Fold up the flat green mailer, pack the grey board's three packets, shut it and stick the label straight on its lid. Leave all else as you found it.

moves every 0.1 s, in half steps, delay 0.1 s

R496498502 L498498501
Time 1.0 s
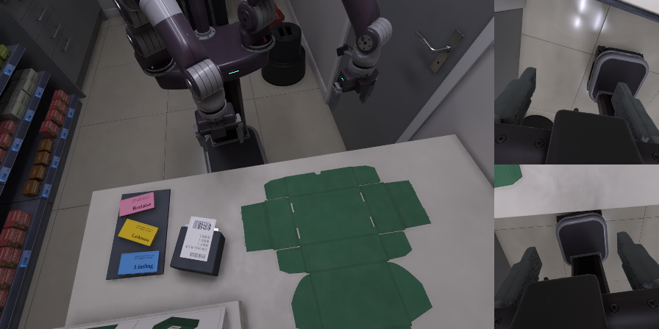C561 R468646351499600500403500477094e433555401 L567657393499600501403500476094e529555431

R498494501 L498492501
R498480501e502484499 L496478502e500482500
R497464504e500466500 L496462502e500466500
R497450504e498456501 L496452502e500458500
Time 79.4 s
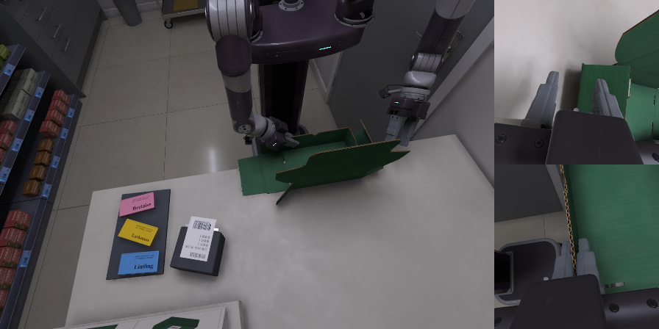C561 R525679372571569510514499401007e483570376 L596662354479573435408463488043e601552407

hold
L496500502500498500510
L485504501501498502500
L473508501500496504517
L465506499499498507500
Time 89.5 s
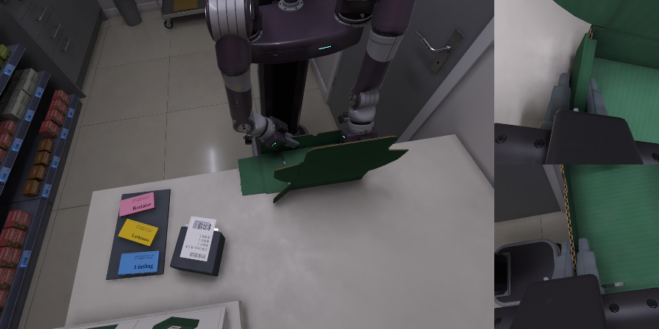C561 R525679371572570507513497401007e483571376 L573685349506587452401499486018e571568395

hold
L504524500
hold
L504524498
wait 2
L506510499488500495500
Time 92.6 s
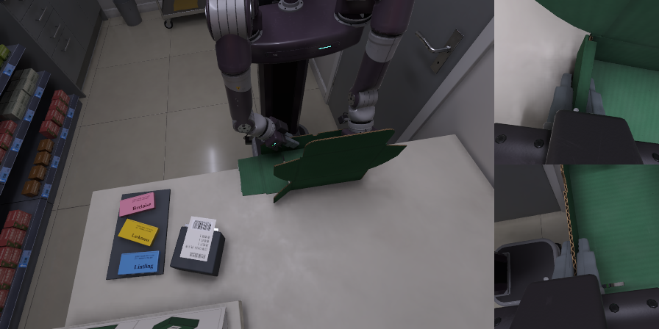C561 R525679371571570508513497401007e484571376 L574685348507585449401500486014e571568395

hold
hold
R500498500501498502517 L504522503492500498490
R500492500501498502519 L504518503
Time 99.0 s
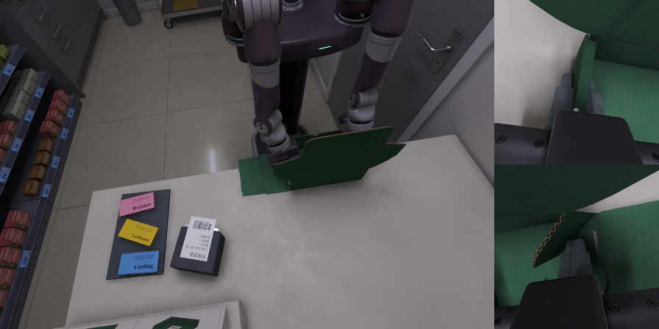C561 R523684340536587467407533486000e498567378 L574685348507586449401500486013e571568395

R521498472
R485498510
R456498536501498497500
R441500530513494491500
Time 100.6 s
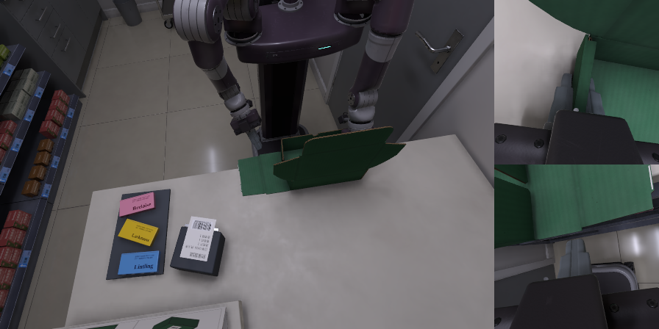C561 R493685373539579452408537486000e466573382 L574685348507586449401501487013e571568395

hold
hold
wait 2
R504500498
hold
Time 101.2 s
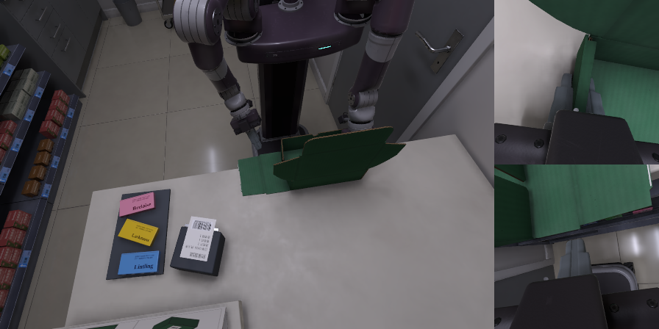C561 R493686373538579452408537487000e466574382 L574685348507586449401501487013e571568395

hold
R503504496497500499500
R507532485485504501500
R513560470472510504500
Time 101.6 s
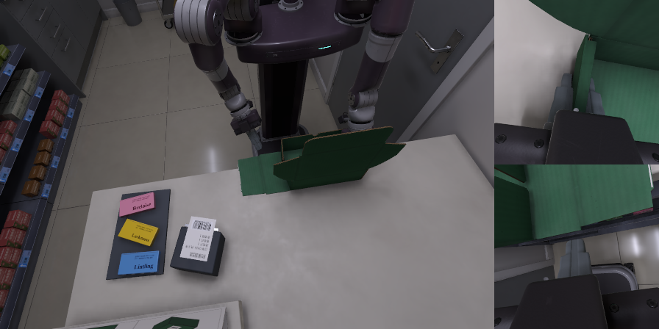C561 R494686372539578451408537486000e466575382 L574685348507586449401501487013e571568395

R518562458469512506500
R519548455473510505500
R515524469484506504500e541538507
R509500484
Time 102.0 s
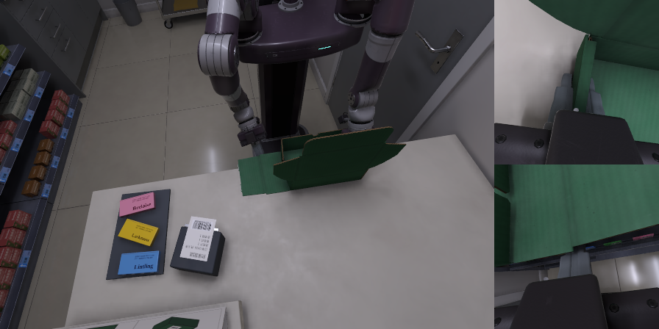C561 R496698365533569435406532486000e475595378 L574685348507586449401501487013e571568395

R506472494
R505454497500500504500
R512452498499500514500
R519452497497500524513
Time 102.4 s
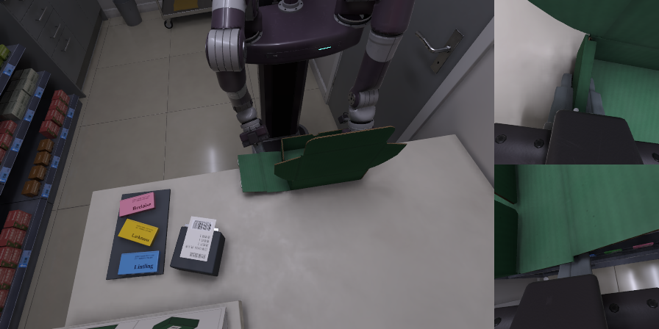C561 R498696361531566432405530486000e479590380 L574685348507586449401500486013e571568396

R511442494498500526500
R497426490500500525523
R494404485502500524500
R496392484506500515516
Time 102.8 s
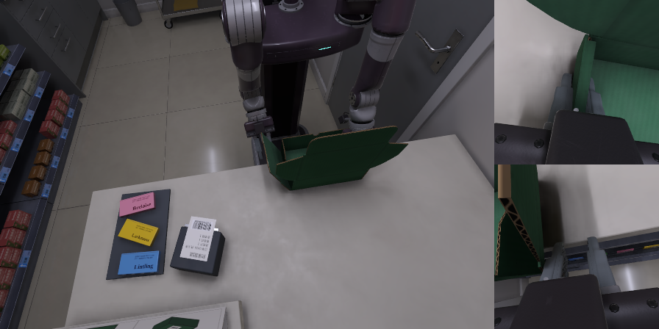C561 R499681361518570431402511486036e490574384 L574685348507586449401499486013e572568396

R490426485514498476500
R478468480519498439512
R461494458517496436500
R453504430511496449506
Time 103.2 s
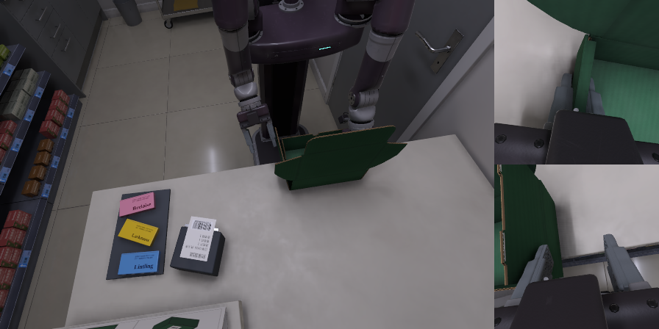C561 R497665358525573436403520486063e479555390 L574685348507586449401500486013e571568396

R469504414506498469500
R492498411501500486500
R504496441
hold
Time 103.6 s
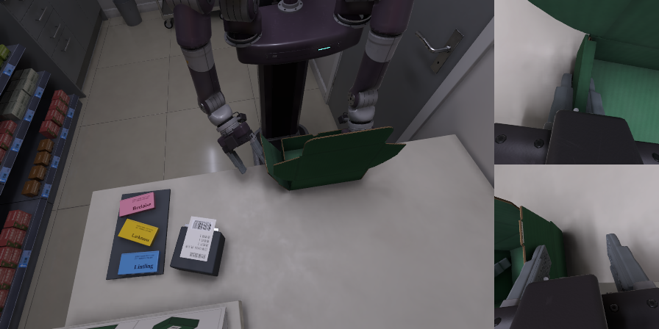C561 R490666339549565442416552487070e465560385 L574685348507586449401501487013e571568396

R502498499500500500500
hold
hold
R530486502499500507500
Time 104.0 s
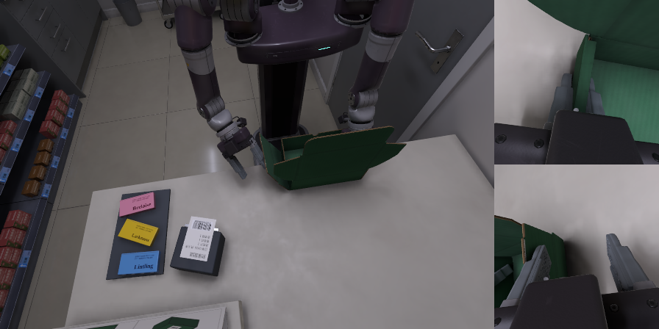C561 R490666337549565442416552487070e466561385 L574685348507586449401500487013e571568396

R560474506499502514503
R581476511497502515500
R584488511499500510506
R564504508503498501500
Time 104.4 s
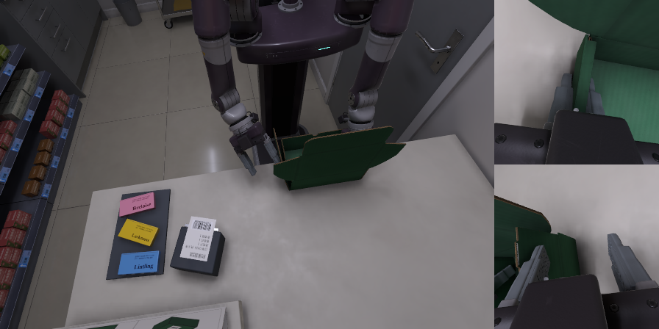C561 R501662338543568441412545487072e477555387 L574685348507586449401500487013e571568396

R543514504504496495494
R533518502505496488500
R536518503507496485491
R539516504507496485500
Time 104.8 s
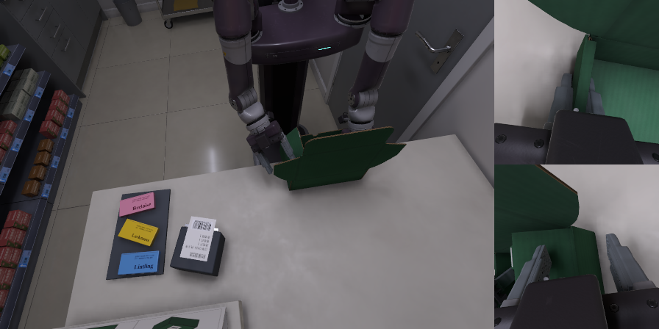C561 R512664339546568443413548487069e485557385 L574685348508586449401501486013e571568396

R536514503508494489495
R527510504505494502500
R520510503501498515500
R516512500499500532500
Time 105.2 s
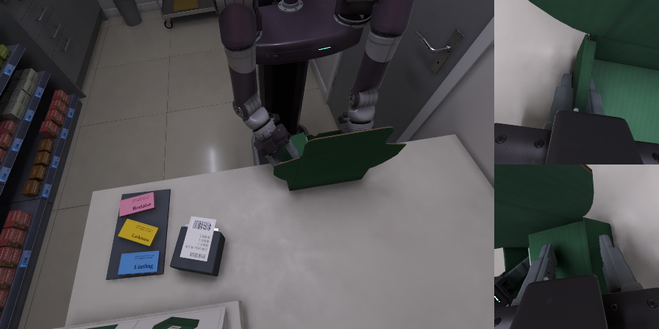C561 R519667340552568448417554487054e488560383 L574685348508586449401501486013e571568396

R515518499499498548500
R511522499497500557500e573492517
R506528499497502554497
R502532499500500546500
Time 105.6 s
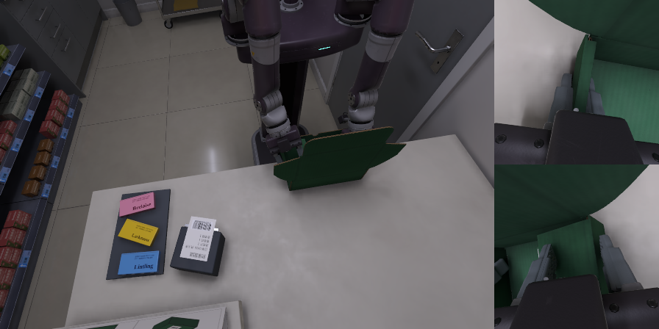C561 R521670340534578448406531486054e500558387 L574685348508586449401500486013e571568395

R497534499501500536490
R493538499501502522500
R495542498500502509490
R488528500501500502490
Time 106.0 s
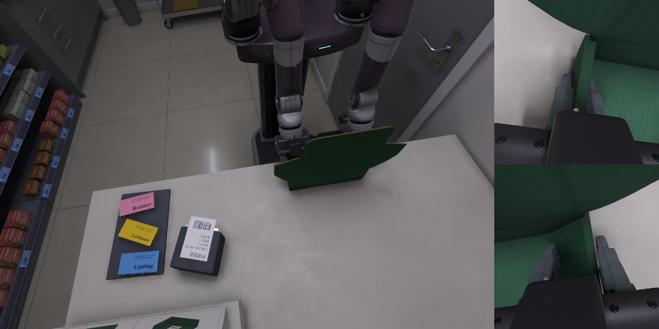C561 R520677339507584447401500486045e510562387 L574685348508586449401501486013e571568395

R488522500502500499490
R485506494500502500465
R485502497
R485500497
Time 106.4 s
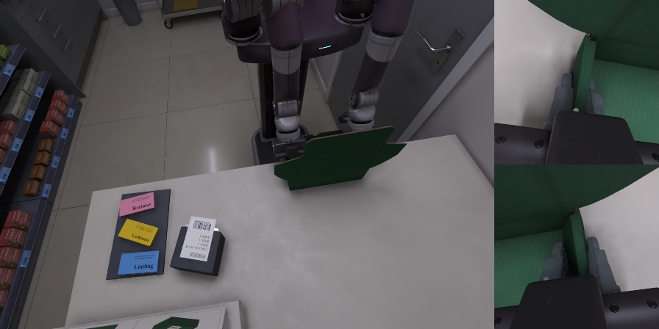C561 R518680339508585447401501486026e508564385 L574685348508586450401501486013e571568395

R489500497
hold
hold
R496506497498500505503
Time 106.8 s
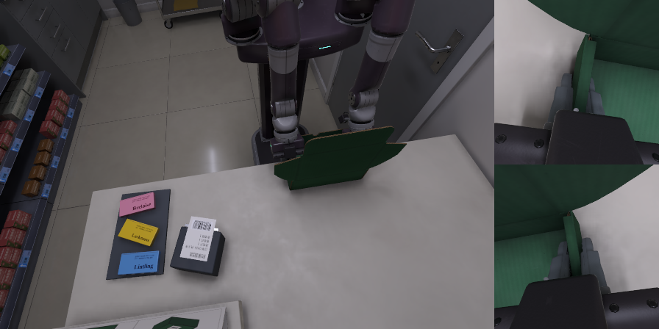C561 R517680339508585448401501486015e507564385 L574685348508586449401501486013e571568395

R496508497498500505493
R496506497499500503491
R496502497499500503492
R496500497500500504493
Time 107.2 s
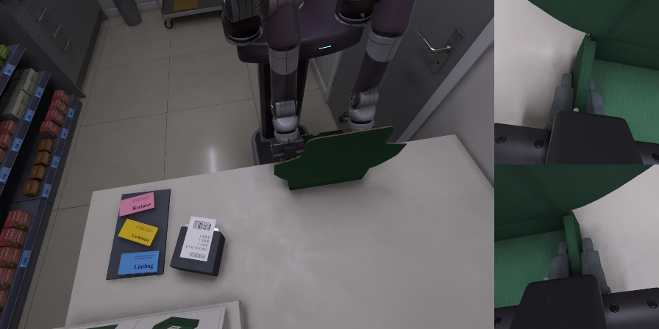C561 R517680339508585447401501486015e507564385 L574685348507586449401501487013e571568395

R496498497499500503493
R496498497499500503493
hold
hold
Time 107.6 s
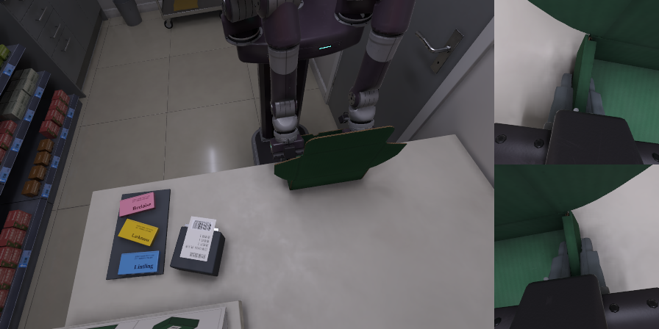C561 R517680339508585448401500486013e507564385 L574685348507586449401501486013e571568395

R499504498499500503509
R499508498
R497514499
R499518498
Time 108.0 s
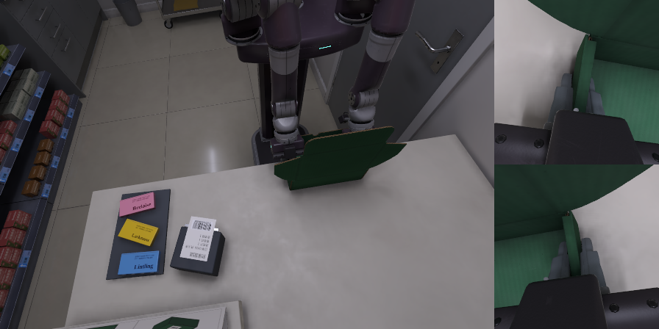C561 R517681339507585447401499486014e507564385 L574685348508586449401501486013e571568395

R499522498
R499518498
R497518499
R497518499
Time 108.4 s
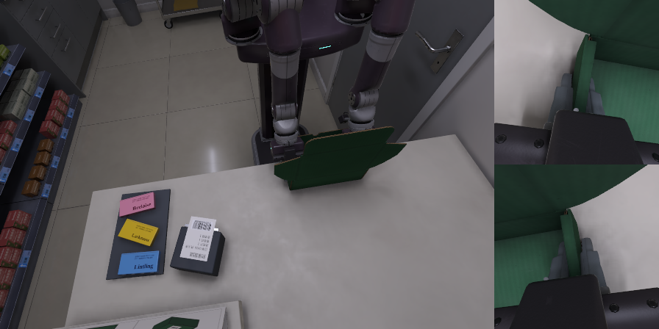C561 R517683339507585447401499486014e508567384 L574685348508586449401501486013e571568395

R500520500
R498522501
R497524499
R499524498
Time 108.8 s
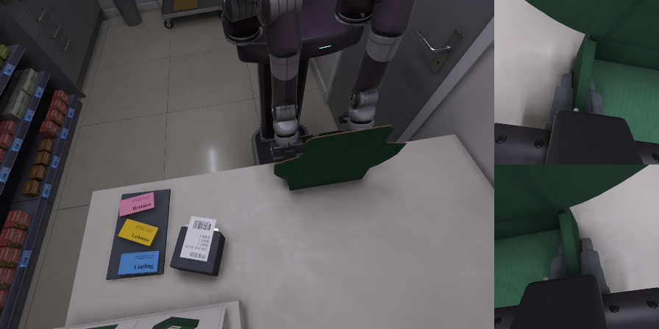C561 R517684339507585448401499486014e508568383 L574685348508586449401501486013e571568395

R499526498
hold
R498526496
R498528496
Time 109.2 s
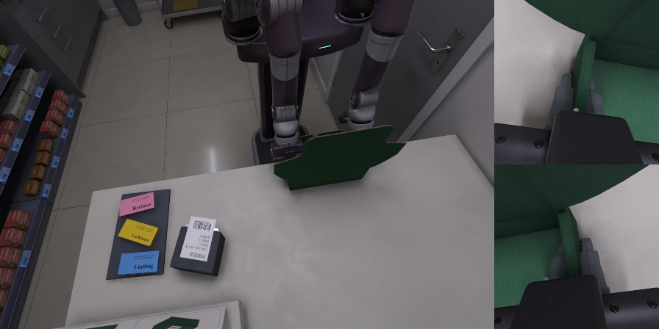C561 R517685339506586449401499487014e508568383 L574685348508586449401501486013e571568395

hold
hold
hold
hold
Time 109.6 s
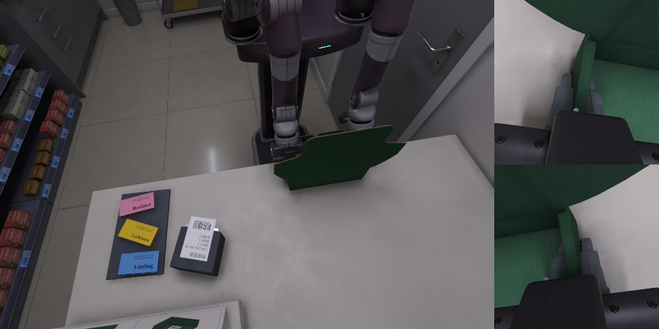C561 R517685339506586450401499486014e508568383 L574685348507586449401501486013e571568395

R498522496493500499514 L500508500
R498510496493500499515 L500498500
R498468496 L500498500
R496424500492500498507 L496498497
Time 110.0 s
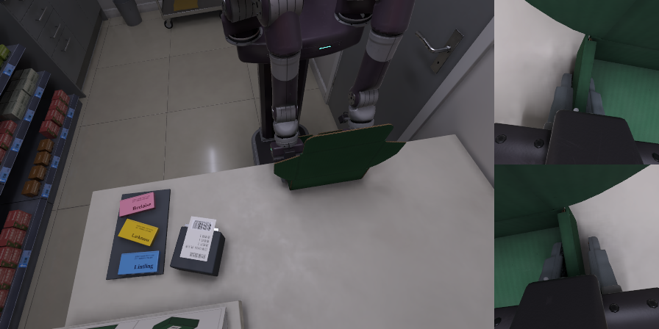C561 R517685339506586450401499486029e508567383 L574685349508585449401500486013e571568396

R483402519 L483498489
R464410538496500500512 L464498481
R443436554496500500500 L442500468
R429458566497500499512 L423500460
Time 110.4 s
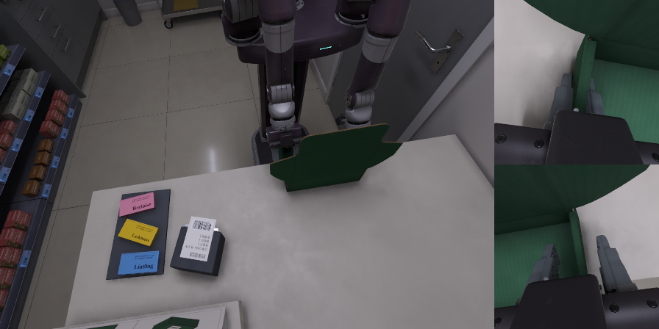C561 R513667343507585447401499486048e503551392 L570684346508584447401501486013e568568395

R423466572497500499500 L416500455
R428470569 L418500454
R456482545 L418500454
R485494518500500500500 L421498455
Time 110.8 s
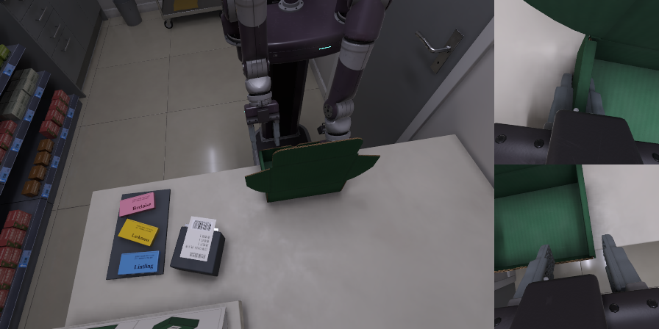C561 R499659356508583445401500486060e491542400 L555684338508585448401501487013e556571393

L436498462
L453500473496500500513
L476498486496500500500
hold
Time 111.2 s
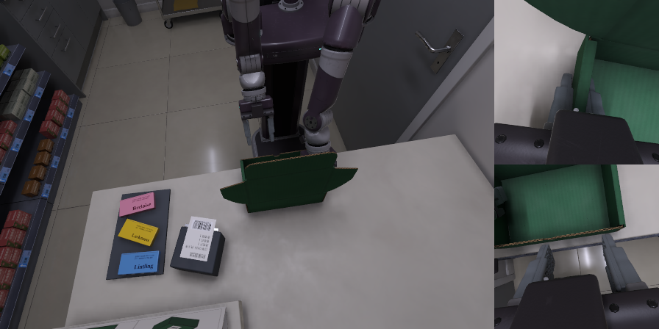C561 R495658359508583445401500486060e490541401 L539684329508585447401501486013e548575392

hold
L501492497
L502446499
L507398508497500499505
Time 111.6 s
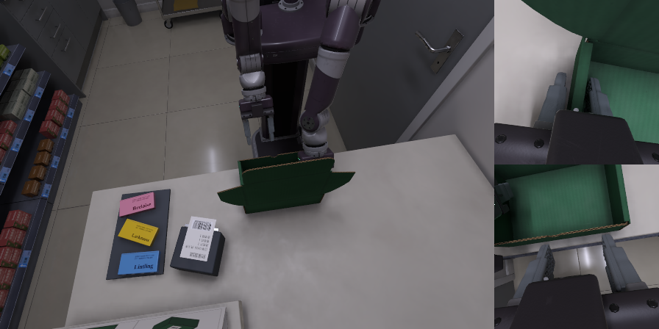C561 R495658359508583445401500486060e490541401 L538684328508584447401501486026e547575392

L533400532497500499500
L565424553496500500507
L590456569495500498500
L602478579495498498507
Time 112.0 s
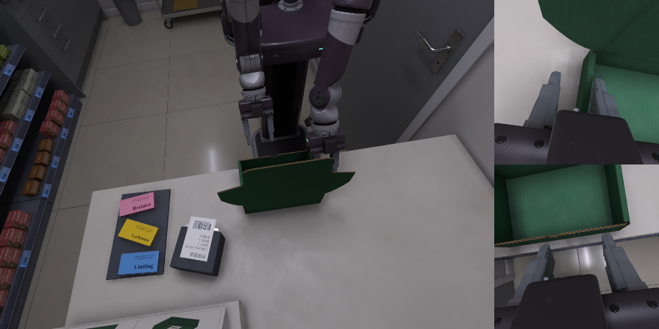C561 R495658359508583445401500486060e489541401 L542666332508583445401501487038e553556399

L606488581495498498500
L607490583495500498508
L607490583495500498500
L605490584494498497507
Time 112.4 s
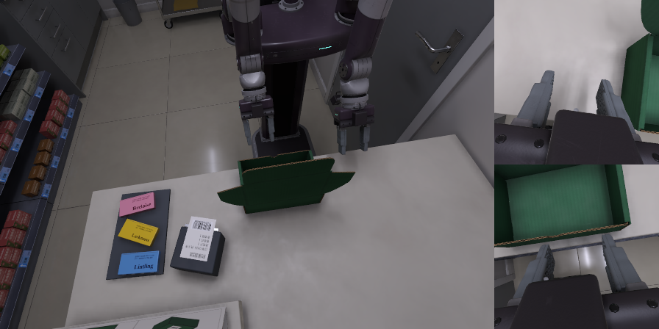C561 R495658359508583445401500486060e489541401 L564661348508580441401501487053e566548408

L605490584494498497500
L597490577495498498500
L559494550
L519500519
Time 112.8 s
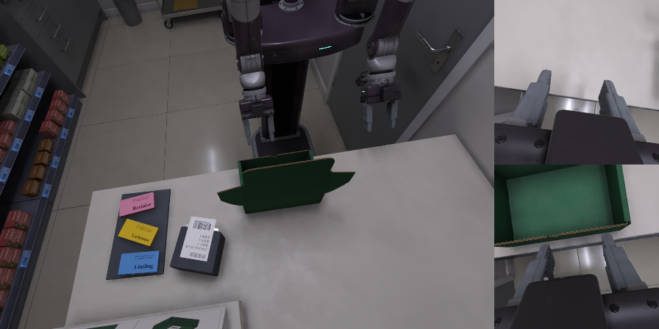C561 R495658359508583445401500486060e489541401 L586658366509577437401501487060e582545416

hold
hold
L499498503
hold
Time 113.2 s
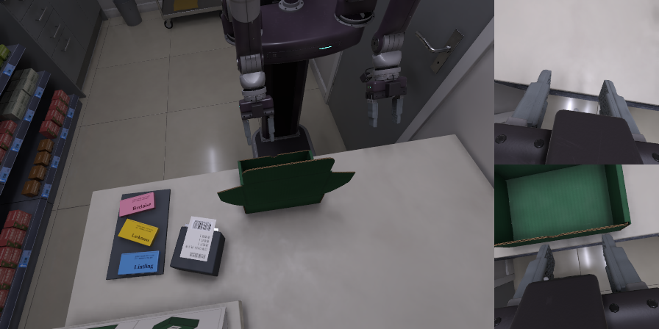C561 R495658359508583445401500486060e490541401 L591658370509577437401501486060e584545416

R500498504 L500498504
R497498504 L500498504
hold
R499498503
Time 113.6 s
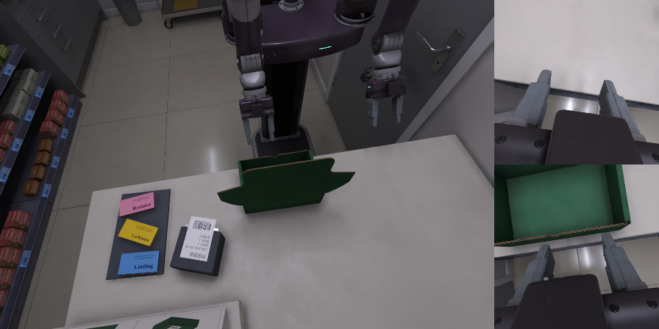C561 R495658360508583445401500486060e489541401 L591658370510577437401501486060e584545416

R499498503 L501498502
hold
B500498503
B500489510
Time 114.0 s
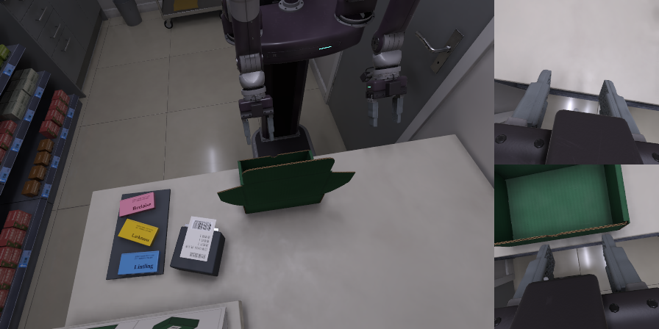C561 R495658360508583445401500486060e489541401 L591658370510577437401501486060e584545416

B501477522
B502464534
B503454543
B504446550
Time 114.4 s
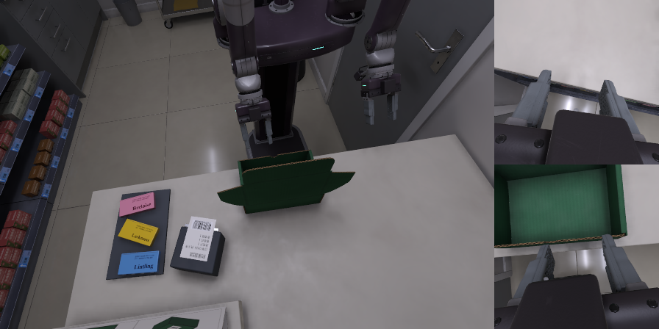C561 R494657356511583446402500480060e484541397 L589658373513577437402500480060e578545418

B504441556
B504439558
B505440557
B505443554
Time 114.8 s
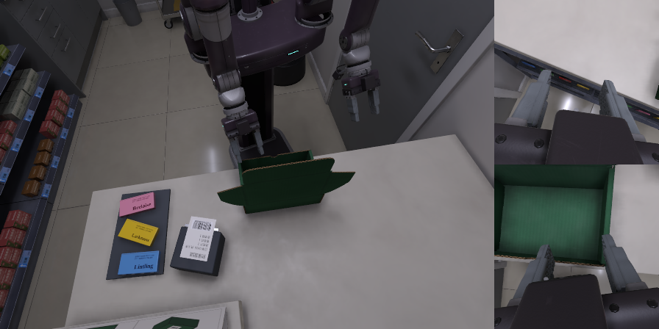C561 R486658344521583449408500461060e472541385 L577658379525577441408501462060e561545421

B504450548
B502459539
B501469529
L506500506498500501500 B501481518
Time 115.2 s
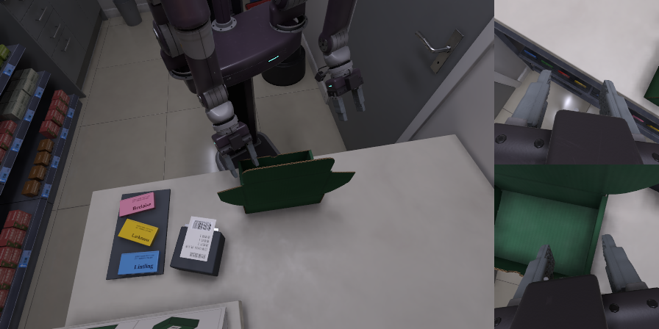C561 R483658335528583452413500450060e464541372 L569658380533577445413501451060e546545421

hold
hold
hold
hold
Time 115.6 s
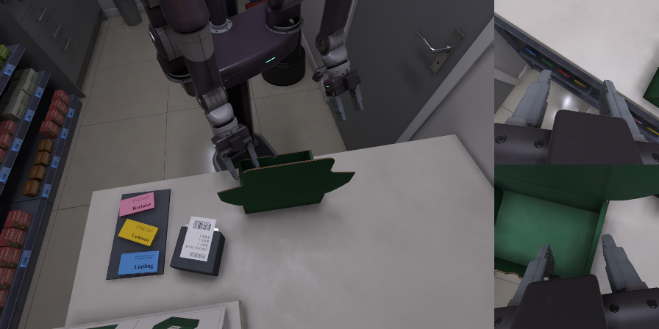C561 R484658333529583453415500447060e462541369 L568658381534577445415500448060e543545421

hold
hold
hold
hold
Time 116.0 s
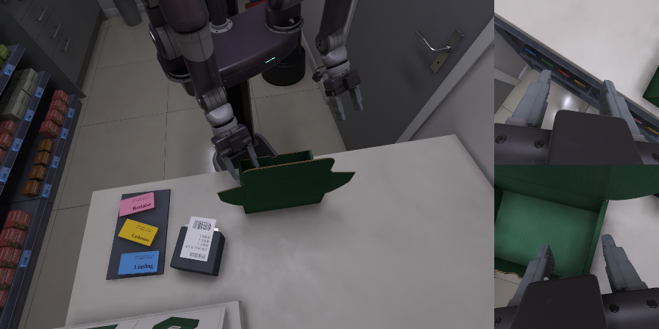C561 R484658333529583453415500447060e462541369 L567658381534577445415501448060e543545421

R447500495510530497504
R392500486519560494508
R374500482521568493500
R373502485521568493504
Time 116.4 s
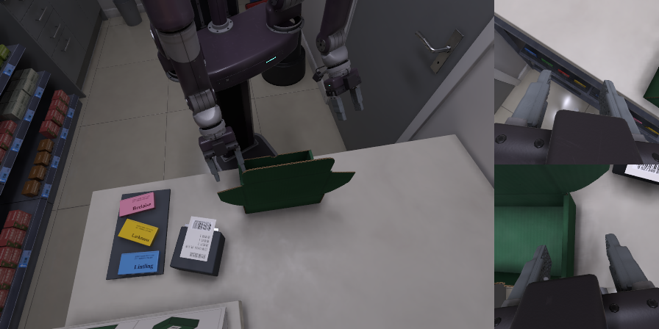C561 R469658331519587454404507474068e456539368 L568658381534577445415500448060e543545421

R376502486521570493500
R376502486522570495504
R376500486524570494500
R380500488521568493504
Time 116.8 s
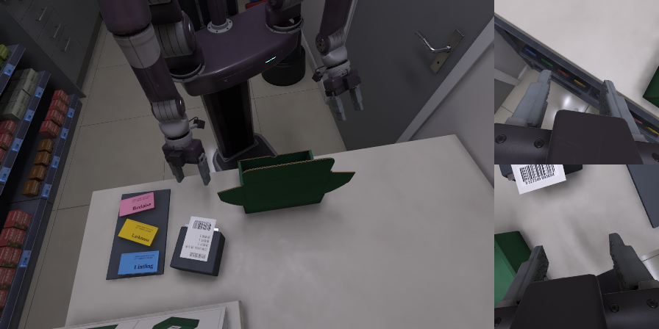C561 R442659327503593465405513527076e442537365 L568658381534577445415501448060e543545421

R408500493516550496500
R439498497510532497500
R452496496508526498500
R452496496507524496500
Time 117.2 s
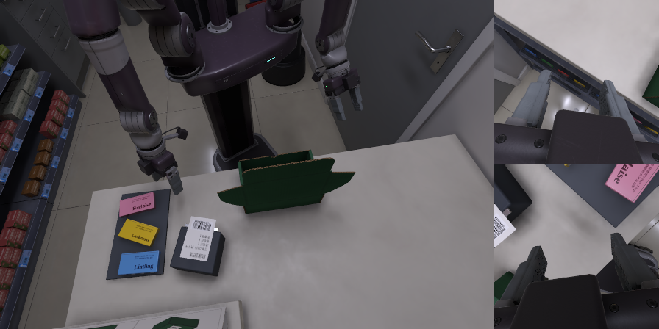C561 R425659325496597476420512559080e432537364 L567658381534577445415501448060e543545421

R451498497507524496500
R443500499509530495504
R416502496514546492500
R390500490519560489503
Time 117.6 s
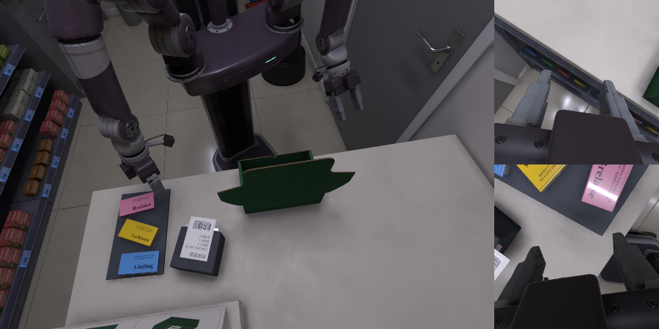C561 R416659324496598482432510573084e426539362 L568658381534577445415501448060e543545421

R381500490523566488500
R398512492520560491500
R443550497510534497500
R484572500
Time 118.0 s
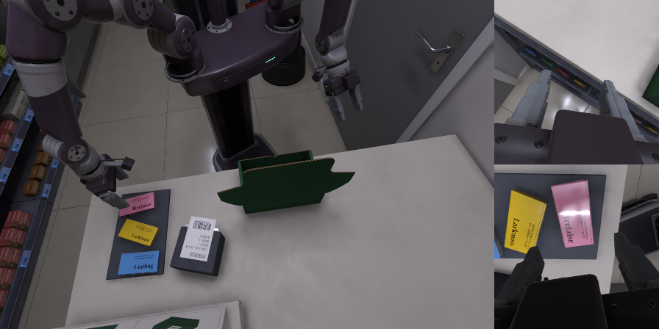C561 R391662322501600499475501597087e411546358 L567658381534576445415501448060e543545421

R501546502
hold
R502498504
hold
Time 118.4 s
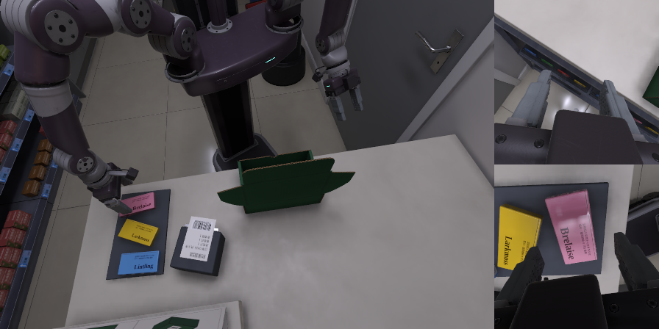C561 R390670322500600500477500597087e408553354 L568658381534577445415501448060e543545421

R501504502
R508520502
R515532503501498502496
R517536502
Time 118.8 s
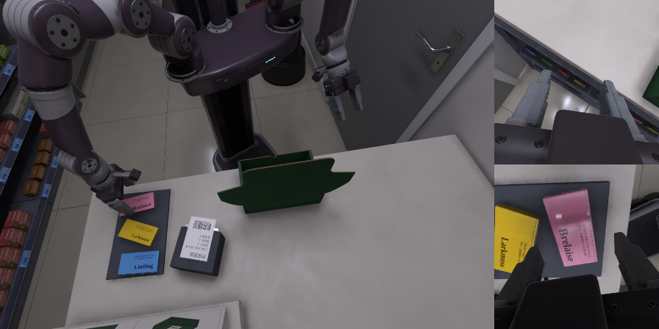C561 R391674322500600500476500597087e408555353 L567658381534577445415501448060e543545421

R514540501
R508538502
R505536504
R502528504
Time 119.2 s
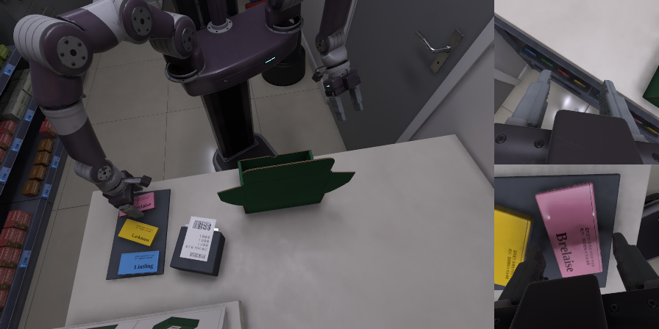C561 R394683322500600500476499597083e408561349 L567658381534577445415501448060e543545421

R501516502
hold
hold
hold
R499498503500500500460
